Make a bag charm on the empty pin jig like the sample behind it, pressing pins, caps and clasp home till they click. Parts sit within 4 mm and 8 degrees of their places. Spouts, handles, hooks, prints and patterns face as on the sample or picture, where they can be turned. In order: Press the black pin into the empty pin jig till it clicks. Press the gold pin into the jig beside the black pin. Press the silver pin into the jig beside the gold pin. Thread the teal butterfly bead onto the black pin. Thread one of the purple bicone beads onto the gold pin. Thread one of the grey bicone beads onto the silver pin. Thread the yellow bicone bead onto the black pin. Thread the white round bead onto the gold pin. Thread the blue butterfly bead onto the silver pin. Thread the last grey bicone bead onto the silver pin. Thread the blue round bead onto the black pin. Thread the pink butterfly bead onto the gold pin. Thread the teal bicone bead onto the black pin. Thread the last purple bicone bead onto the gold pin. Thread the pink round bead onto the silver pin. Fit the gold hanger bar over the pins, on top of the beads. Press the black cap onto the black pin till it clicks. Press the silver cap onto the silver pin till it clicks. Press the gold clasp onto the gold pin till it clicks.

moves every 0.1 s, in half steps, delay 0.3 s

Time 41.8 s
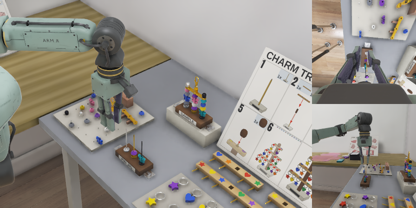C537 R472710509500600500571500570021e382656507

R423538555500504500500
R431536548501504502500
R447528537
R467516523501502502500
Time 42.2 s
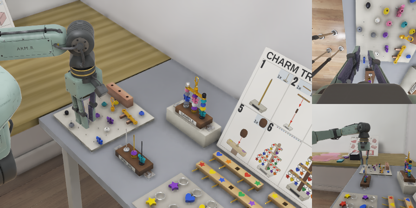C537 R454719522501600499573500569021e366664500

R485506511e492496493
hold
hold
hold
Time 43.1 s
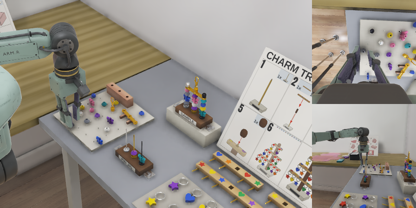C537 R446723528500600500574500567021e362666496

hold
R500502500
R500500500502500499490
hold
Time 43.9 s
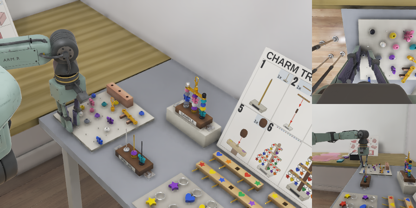C537 R446728528500600500576500565016e361669496

R502498499
R506488494
R518474487
R543462471
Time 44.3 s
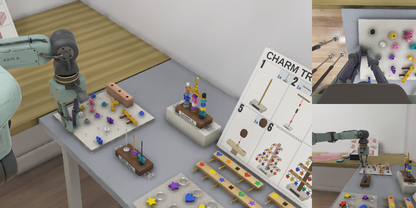C537 R446727528500600500576500565015e361668496

R568456457e545470532
R581454448e560462537
R586454445e567464538
R583456444
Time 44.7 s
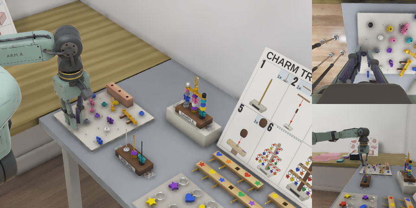C537 R453721523500600500576500565015e367664500

R581454445
R579456449
R573464454e572470521
R552480466
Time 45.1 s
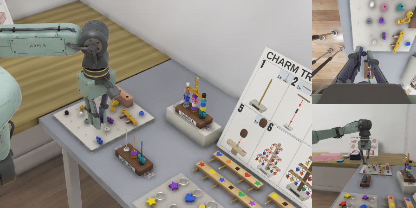C537 R471711511499600500576500565015e384656508

R533494477
R516500491
hold
R500500500
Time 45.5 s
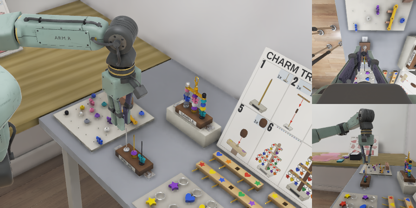C537 R485704502499600500576501565015e397652512

hold
R500502500
R498504501
R498506501
R500510500502498499500
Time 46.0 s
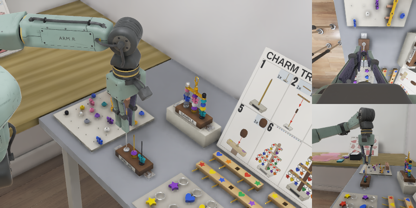C537 R486704501500600500576500565015e397652512

R500516500502496499500
R500528500500496500500
R500540500500494500500
R500546500500494500500
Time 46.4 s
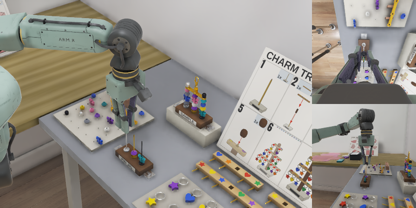C537 R486706501500600500575500566015e397653512

R500544500500494500500e499516503
R499546498e501514502
R500542500
R500530500
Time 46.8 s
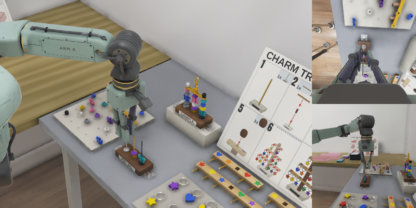C537 R486715501500600500572500569015e397657513

R500514500500500500510
R500504500500500500506
hold
hold
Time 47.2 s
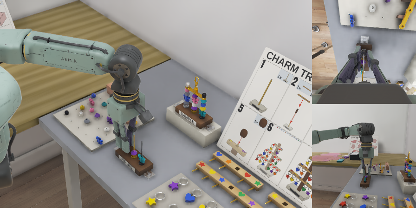C537 R486723501500600500572500570015e397660513

R500500500
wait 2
R500484500
R500462500
R500432500
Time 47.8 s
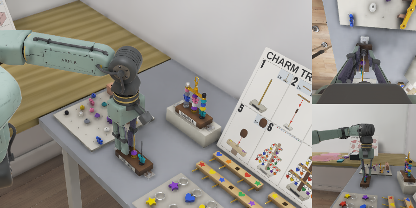C537 R486723501500600500572500570021e397660513

R497412504e495456491
R495418516e494456490
R492436534500498500509
R486476561500496500500
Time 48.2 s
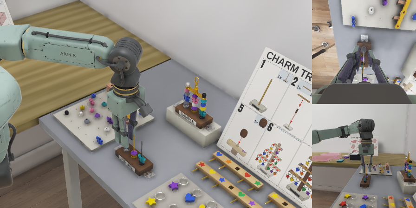C537 R486712501500600500572500570021e396654512

R481516580498494501500
R480542587498494501500
R479552590500496500500
R479556592502496499500
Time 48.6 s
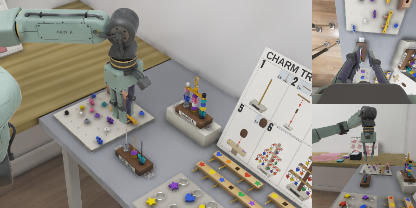C537 R484702511500600500570500571028e393653511

R479552590503494501500e494522501
R479550585503494501500
R483546576
R488534555502496499500
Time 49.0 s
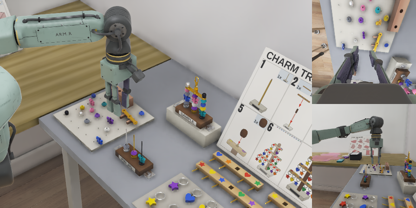C537 R479713531500600499567501574030e391660512

R493524536
R496524518
R500530504
R500524500
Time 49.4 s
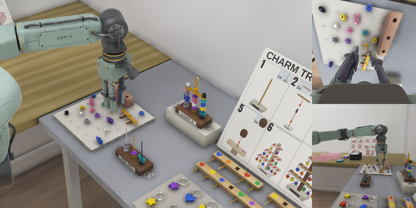C537 R476722546500600499565501576030e392664512

R500514500
R495508503
R491502508e497494499
R490500510
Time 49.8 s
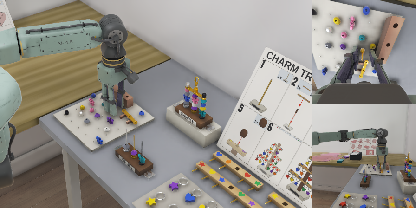C537 R475727547500600500565500576030e392667513

R488500511
R487500510
R487498510
R488500511
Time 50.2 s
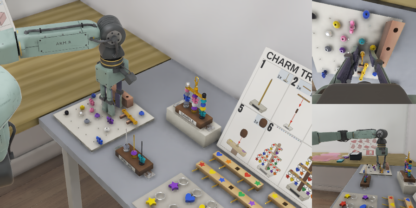C537 R474728549500600500565500576030e390667512

R488500511
R487500510
R491500508
R494500506
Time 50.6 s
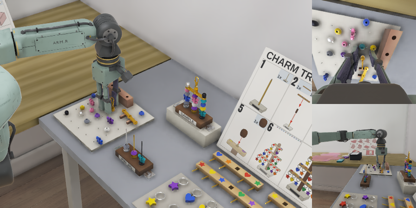C537 R471728551500600500565500576030e389667512

hold
hold
hold
R503498498
